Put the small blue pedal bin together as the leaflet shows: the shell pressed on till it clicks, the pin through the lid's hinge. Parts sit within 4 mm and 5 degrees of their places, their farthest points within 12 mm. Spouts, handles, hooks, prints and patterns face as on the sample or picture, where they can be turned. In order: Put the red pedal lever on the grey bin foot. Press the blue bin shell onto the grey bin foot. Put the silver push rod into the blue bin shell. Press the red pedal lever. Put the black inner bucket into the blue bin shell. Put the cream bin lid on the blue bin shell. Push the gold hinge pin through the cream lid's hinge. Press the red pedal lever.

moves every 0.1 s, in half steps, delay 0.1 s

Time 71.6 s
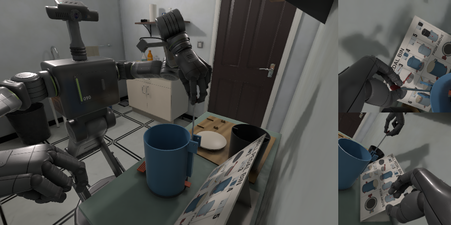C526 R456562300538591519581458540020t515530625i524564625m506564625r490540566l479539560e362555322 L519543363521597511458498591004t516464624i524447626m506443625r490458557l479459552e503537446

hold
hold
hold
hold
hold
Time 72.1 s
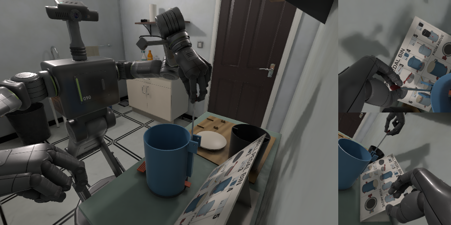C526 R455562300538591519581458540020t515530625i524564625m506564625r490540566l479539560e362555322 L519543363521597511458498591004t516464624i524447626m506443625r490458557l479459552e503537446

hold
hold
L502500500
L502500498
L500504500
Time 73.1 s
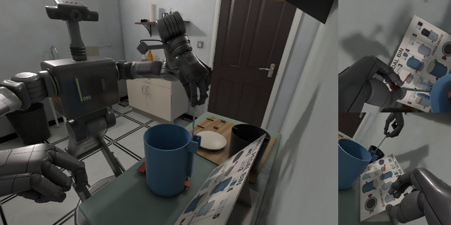C526 R455562300538591519581458540020t515530625i524564625m506564625r490540566l479539560e362555322 L519546362521597511458499591004t515464624i524447626m506442625r490458557l479459552e503538446

hold
hold
hold
L499488504
L499480504
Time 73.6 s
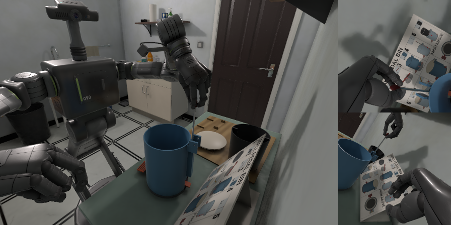C526 R455562300538591519581458540020t515530625i524564625m506564625r490540566l479539560e362555322 L519547362521597511458498591004t515464624i524447626m506442625r490458557l479459552e503539446

L499484504
L499492504
hold
hold
L499500504
L499504504
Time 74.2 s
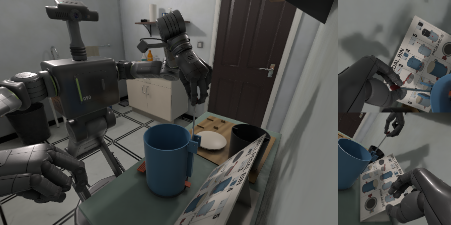C526 R455562300538591519581458540020t515530625i524564625m506564625r490540566l479539560e362555322 L519544363521597511458498591004t515464624i524447626m506442625r490458557l479459552e503538446

L501506504
L501506504e503500507
L499506504
L499506504
hold
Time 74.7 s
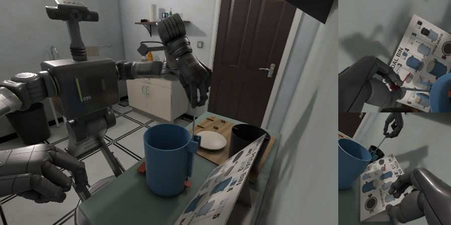C526 R455562300538591519581458540020t515530625i524564625m506564625r490540566l479539560e362555322 L519546363521597511458498591004t515464624i524447626m506442625r490458557l479459552e504538447

hold
hold
L500512502
L499530504498496500500
L501540504498486500500t498494498
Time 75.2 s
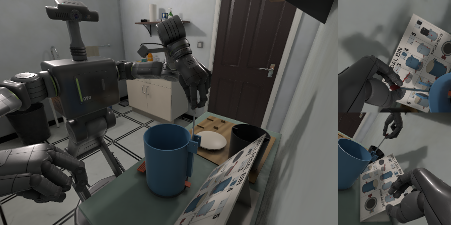C526 R455562300538591519581458540020t515530625i524564625m506564625r490540566l479539560e362555322 L519548362521597511458499591004t515464624i524447626m506442625r490458557l479459552e504540447

L503544505498476502500
L501550504498470502500
L500554502500468500500
L500556502500468500500
L502556502500466500500
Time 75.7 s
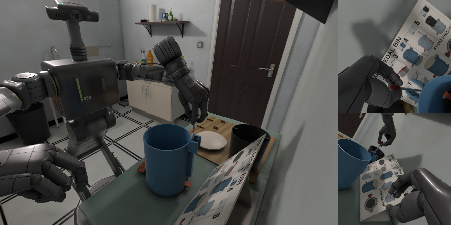C526 R455562300538591519581458540020t515530625i524564625m506564625r490540566l479539560e362555322 L519562363518597514439499579004t515464624i524447626m506442625r490458557l479459552e504547447

L502554502500468500500
L502544502500472500500t499496499m500503499
L500524502500484500500t500499500m500501500
Lt500501500i500499500m500499500
Lt500501500i500498500m500499500
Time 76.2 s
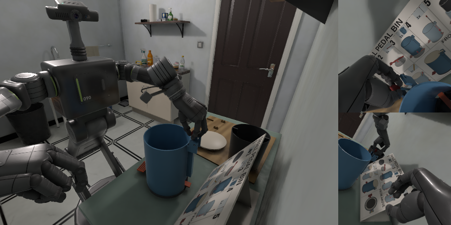C526 R455562300538591519581458540020t515530625i524564625m506564625r490540566l479539560e362555322 L520575363513597518421499561005t514465624i524447626m506442625r490458557l479459552e502554444

Lt500502500i500497500m500498500
Lt500502500i500497500m500498500
Lt500504500i500493500m500496500r500501502l500501501
Lt500503500i500493500m500497500r500502503l500502503
Lm500499500r500503504l501502503
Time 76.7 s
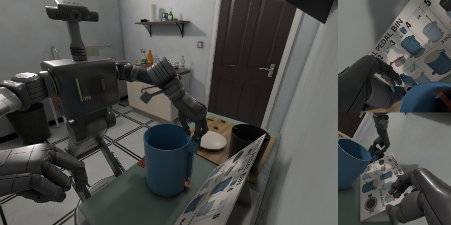C526 R455562300538591519581458540020t515530625i524564625m506564625r490540566l479539560e362555322 L520575363513597518421499561012t514468625i524443625m506439625r490458558l479459552e502554444

Lt501500500r500501505l501501505
Lr500500504
Lr500499503l500500503
Lr500500502l500500502
Lr500500502
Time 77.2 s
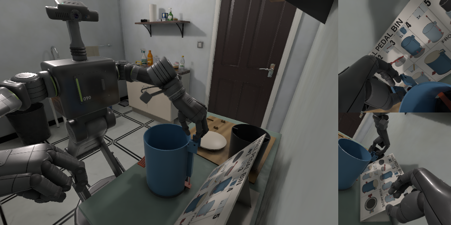C526 R455562300538591519581458540020t515530625i524564625m506564625r490540566l479539560e362555322 L520575363513597518421499561016t515469625i524438625m506438625r490460564l479461558e502554443

hold
L499496504
L499482504
L499464504
L499448504
L499442504e493460491
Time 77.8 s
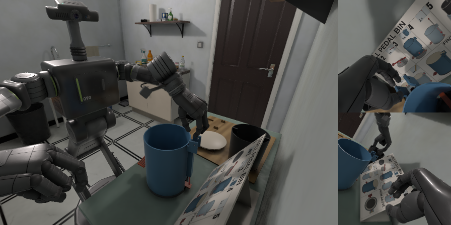C526 R455562300538591519581458540020t515530625i524564625m506564625r490540566l479539560e362555322 L520570363513597518421499561016t515469625i524437625m506438625r490460566l479461560e502552443

L500462502
hold
hold
hold
R501512535492496499500
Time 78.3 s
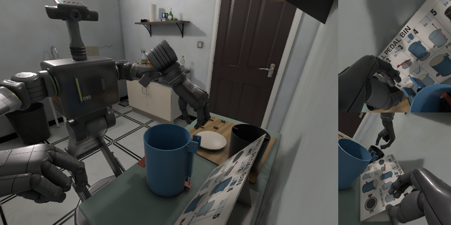C526 R455562300538591519581458540020t515530625i524564625m506564625r490540566l479539560e362555322 L520564362513597518421499561016t515469625i524437625m506438625r490460566l479461560e501546442

R501526569486494498500
R494532586484492497500e446514506
R487532591484492497500e444508507
R484534597486492498500e444504509
R482532596486490498500e450504510
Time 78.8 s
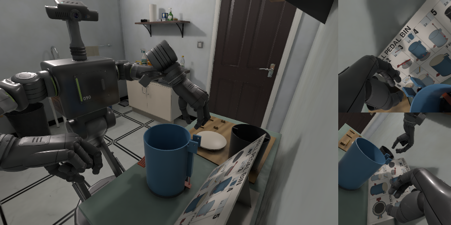C526 R454570319538592510578462550020t515530625i524564625m506564625r490540566l479539560e351558323 L520564363513597518421499561016t515469625i524437625m506438625r490460566l479461560e501546442

R481532594486490498500
R481532594484492497500 L499498504
R483534594484492497500
R489536595484490497500
R499540595485490495500
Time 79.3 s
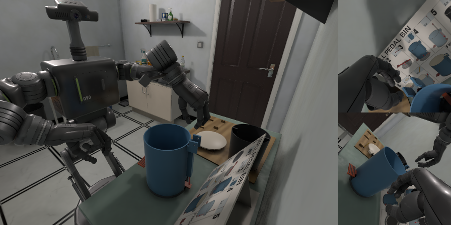C526 R449580344540592499572469562020t515530625i524564625m506564625r490540566l479539560e339558326 L519564363513597518421499561016t515469625i524437625m506438625r490460566l479461560e501546442

R510542591483490495500
R525544585481488495500
R538546579479488493500
R549550573479488493500
R556550566479488493500e584538495
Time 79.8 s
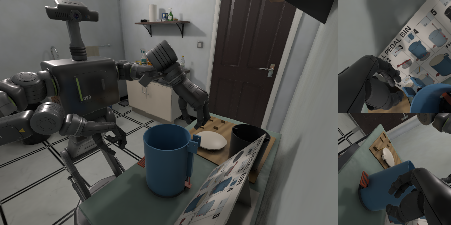C526 R456593366546588487564478574020t515530625i524564625m506564625r490540566l479539560e347563325 L520564363513597518421499561016t515469625i524437625m506438625r490460566l479461560e501546442

R557552564479488493500
R549554561479488491500
R534560550481490491500
R518560537485492494500
R507536521490494496500
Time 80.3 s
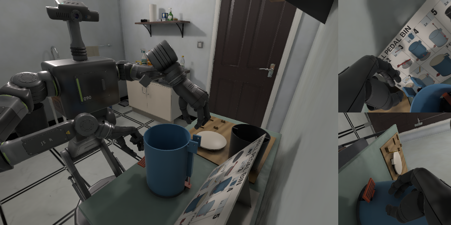C526 R469609381553581477554488583020t515530625i524564625m506564625r490540566l479539560e368576326 L520564363513597518421499561016t515469625i524437625m506438625r490460566l479461560e501546442

R501512508
hold
R500498502
R502500502
R504516501
R504534499500502498500
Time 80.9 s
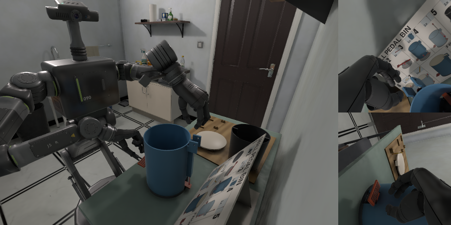C526 R469612382555580475553490584020t515530625i524564625m506564625r490540566l479539560e369580328 L520564363513597518421499561016t515469625i524437625m506438625r490460566l479461560e501546442

R506538499
R506534501
R504526503
R499518504
R497514504
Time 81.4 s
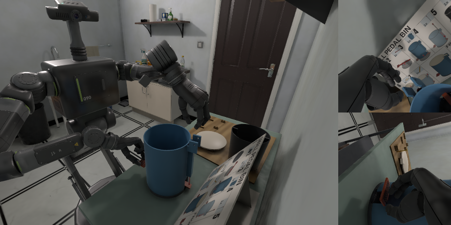C526 R471621382555580475553489584020t515530625i524564625m506564625r490540566l479539560e369584330 L520564363513597518421499561016t515469625i524437625m506438625r490460566l479461560e501546442

R495512503
hold
hold
hold
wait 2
R501498504
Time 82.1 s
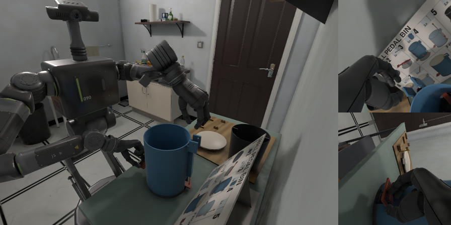C526 R470624382555580475553489584020t515530625i524564625m506564625r490540566l479539560e368586331 L520564363513597518421499561016t515469625i524437625m506438625r490460566l479461560e501546442

hold
R502498502
hold
hold
R497504504
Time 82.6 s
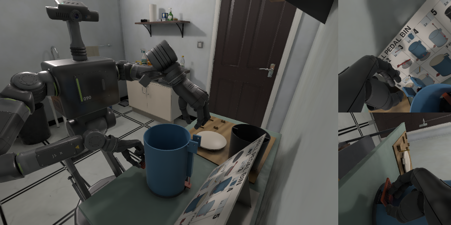C526 R471624382555580475553489584020t515530625i524564625m506564625r490540566l479539560e368586331 L520564363513597518421499561016t515469625i524437625m506438625r490460566l479461560e501546442

R497510504
R497512504
R497514504
R495516503
R497516504
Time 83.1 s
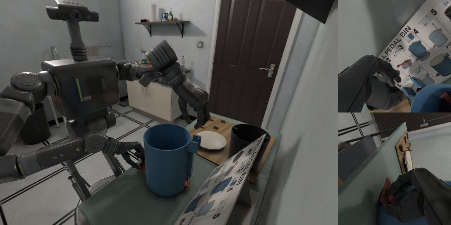C526 R470627382555580475553489584020t515530625i524564625m506564625r490540566l479539560e367587331 L520564363513597518421499561016t515469625i524437625m506438625r490460566l479461560e501546442

R498514502
R499512504
R499508504
hold
hold
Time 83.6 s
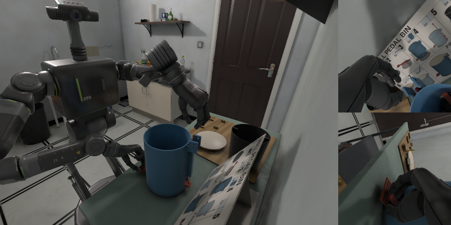C526 R470631383555580475553489584020t515530625i524564625m506564625r490540566l479539560e367589332 L520564363513597518421499561016t515469625i524437625m506438625r490460566l479461560e501546442

Ri500501500
hold
R502496502
R504494503i500501501
R504490503
R499484504
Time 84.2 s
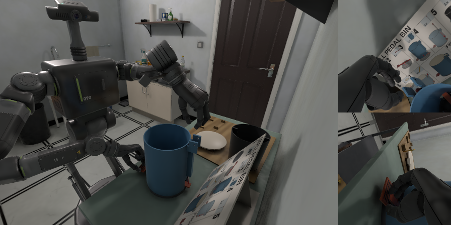C526 R470630383555580475553489584020t515530625i524565626m506564625r490540566l479539560e367589332 L520564363513597518421499561016t515469625i524437625m506438625r490460566l479461560e501546442

R497474506i500499500
R493466505
R491456505
R489452506
R491468507
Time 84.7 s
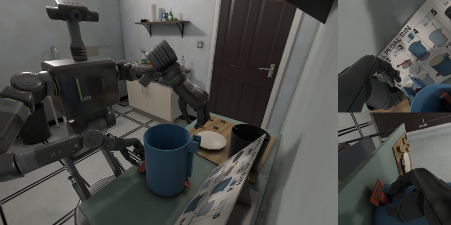C526 R469622383555580475553489584020t515530625i524564626m506564625r490540566l479539560e367586331 L520564363513597518421499561016t515469625i524437625m506438625r490460566l479461560e501546442

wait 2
R500498502
hold
Rt500495501i500506501m500497498
Rt500483502i498520502m499485486
Rt500469501i495532501m499479468
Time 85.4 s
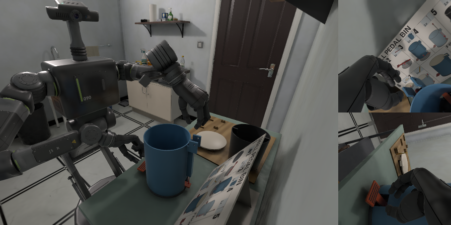C526 R468619384555580475553489584023t515527625i524567626m506563624r490540566l479539560e367585330 L520564363513597518421499561016t515469625i524437625m506438625r490460566l479461560e501546442

Rt500465498i495533497m500486460
Rt500474496i494522495m501494465
Ri495510497m501500481
Rm501499492
Rm500500497
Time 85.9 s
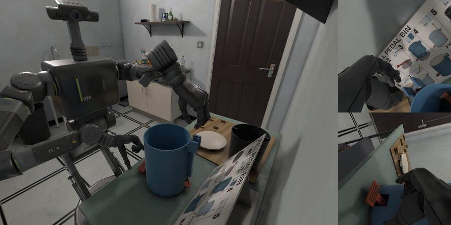C526 R468619384555580475553489584070t515489623i516603625m506544576r490540566l479539560e367585330 L520564363513597518421499561016t515469625i524437625m506438625r490460566l479461560e501546442

hold
hold
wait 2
R485474477508504503500t500506502i500494502 L523510522493492495500t500501500i500499500m500498500
R469448451515508506500t500512502i500487502 L548524542485486490500t500504500i500496500m500496500
R455434442519510509500t500516501i500484501 L564532557482482489500
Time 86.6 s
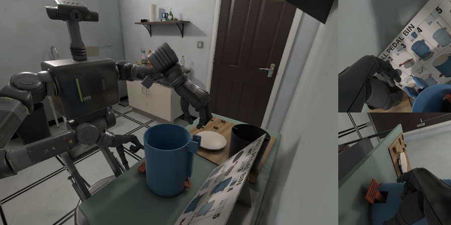C526 R466616380553581477555487582068t515491624i515602625m506544574r490540566l479539560e365583329 L523565365515598515418504558017t515469625i524437625m506437625r490460566l479461560e502548444

R442432446521512509500t500511500i500488500 L567534561482480487500
R438430442521512507500t500508499i500491499 L567536561482478485500e529534570
R439432440521512507500t500509500i500489500 L565536559482480483500
R438430442521512507500t500513500i500488500 L568536557482480483500
R442432446523512508500t500512500i500488500 L568538557484480483500
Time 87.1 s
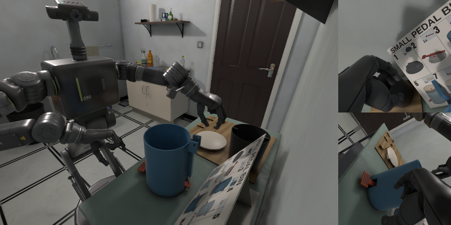C526 R450598364545588489565476572039t515509625i515581625m506544574r490540566l479539560e343564326 L542575380527596502411524539024t515473625i524434625m506434625r490460566l479461560e511558463

R460434435521512507500t500510500i500488500 L568536557486480484500
R481436418521510507500t500509500i500488500 L567536559487478482500
R498440411519510505500t500509500i500493500 L568536557485478479500e504524551
R507442406519510505500t500510500i500495500 L568538557487480480500e502522549
R513446409517508505500t500502499i500496499 L560534552489482482500e500522538
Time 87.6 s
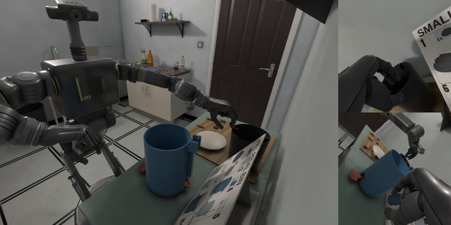C526 R442581343540592502574467559015t515525625i515566626m506544574r490540566l479539560e331555329 L562586396544590496412544517024t515473625i524433625m506434625r490460566l479461560e513568478

R515448407518508503500t501505498i501491498m500500497r500500498l500500498 L552530545490484484500e498520528
R513446407518510503500t500503500i500498500m501500500r500500501l501500500 L530516527493490491500
R508446410516510503500t500504500i500498500r499500500l500500499 L509502509
R499448417516510503500t500505499i500498499m500500498r500501498l500500498e538486488
R493452428516510503500t500499500i500501500m500500501r500500501l500500501
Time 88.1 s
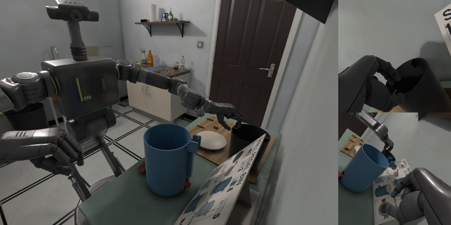C526 R446566317538591515579460546006t515531624i516561625m507544574r490540566l479539559e341556325 L571591403552585496415552506024t515473625i524433625m506434625r490460566l479461560e513572485

R494470461t500499501i500503501r500500501l500500501
R498488489i499504501m500500502
hold
hold
hold
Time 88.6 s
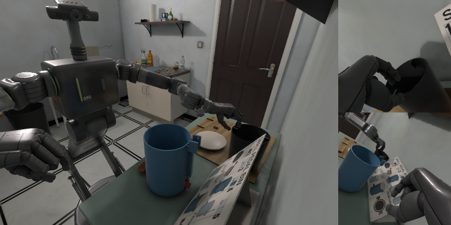C526 R445561309538591519581458541008t515531625i515563625m507544574r490540566l478539560e346553324 L571591403552585496415552506024t515473625i524433625m506434625r490460566l479461560e513571485

hold
L498514502500498498500
R499498504 L498532502
L498540502
L500534502
L500518502500500500500
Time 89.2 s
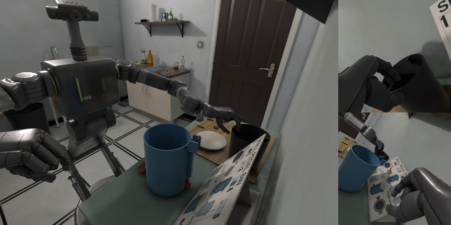C526 R445561309538591518581458541008t515531625i515563625m507544574r490540566l478539560e346554324 L571597403553585497415553505024t515473625i524433625m506434625r490460566l479461560e512574485

hold
hold
Lt500493500i500505500m500505500
hold
Li500506500m500505500
Lt500495500i500506500m500505500
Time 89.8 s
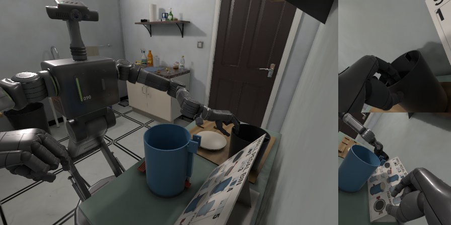C526 R445561309538591518581458541008t515531625i515563625m507544574r490540566l478539560e346554324 L571599403553585497415553505016t515468625i524437626m506437625r490460566l479461560e512575485

Lt500495500i500506500m500505500
Lt500495500i500506500m500505500
Lt500495500i500506500m500505500
Lt500495500i500506500m500501500
Lt500495499i499503499m500502499
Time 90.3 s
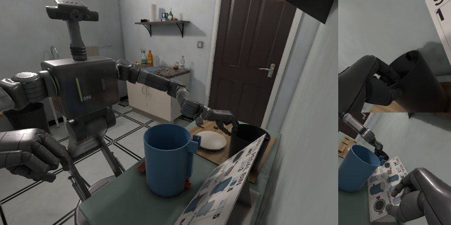C526 R445561309538591518581458541008t515531625i515563625m507544574r490540566l478539560e346554324 L571599403553585497415553505003t515462625i524445626m506443626r490460566l479461560e512575484

Lt501488495i498506497m500505497r500499498l500500498
Lt502481491i497509495m500509495r500500497l501500497
Lt503480491m499510495
Li497510496m499510495r500500497l501499497
Lr500500497
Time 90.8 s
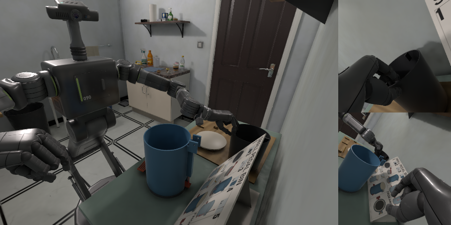C526 R445561309538591518581458541008t515531625i515563625m507544574r490540566l478539560e346554324 L571599403553585497415553505000t515459624i524447625m507444625r490460564l479461557e512575485

Lt503482493l500500498
Lr500500497l500500498
hold
L499490504r500499497l500499498
L499478504
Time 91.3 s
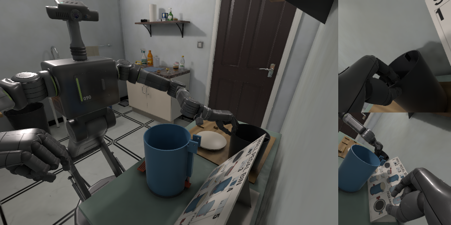C526 R445561310538591518581458541008t515531625i515563625m507544574r490540566l478539560e346554324 L571599403553585497415553505000t515460624i523447625m506444625r490460559l479460554e512575484

L499458504500504500500
L497432504500510500500r500499498l500499498e511470510
L492410509500518498500e514458529
L485400516498526498500e513456547
L480398523498532500500r499499499e509456558
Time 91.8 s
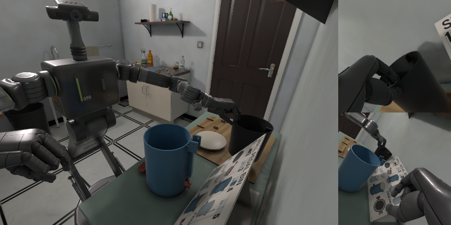C526 R445561309538591519581458541008t515531625i515563625m507544574r490540566l478539560e346554324 L570583403552585492416553514000t515460624i523447625m506444625r490458556l478459551e514569488

L473398528500534500500e504458561
L467402529500532498500e501460557
L459404530498530498500e497462554
L449410526498530500500e495464546
L440416521500530500500e495466544
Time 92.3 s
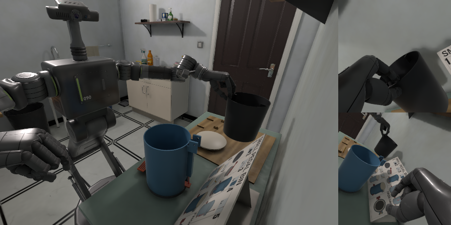C526 R445561310538591518581458541008t515531625i515563625m507544574r490540566l478539560e346554324 L560556410548585476424553538000t515460624i523447625m506444625r490458556l478459551e515558504

L427428515500530500500
L418438509500532500500
L411448500498534500500
L406460491498534500500
L410468479500536500500
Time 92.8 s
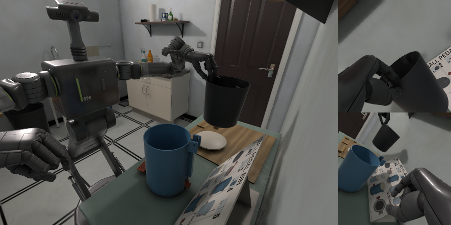C526 R445561310538591518581458541008t515531625i515563625m507544574r490540566l478539560e346554324 L538540411539584463440554559000t515460624i523446625m506444625r490458556l478459551e513551513

L418476471500536500500
L423480463498538500500
L428480458498538500500
L432480459498536500500e507492471
L429480460498536500500
